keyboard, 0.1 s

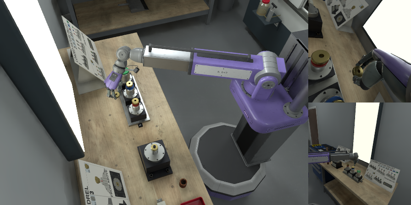R -200 1093 825, 0 100 0, -58 0 -81, 27, tips 14 25 122, 24 67 123, 5 68 123, -8 29 64, -17 31 56. Base. Camera 2092, 0 82 58, 100 0 0

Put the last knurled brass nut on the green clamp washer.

> d5 r7 w23 e2 x15
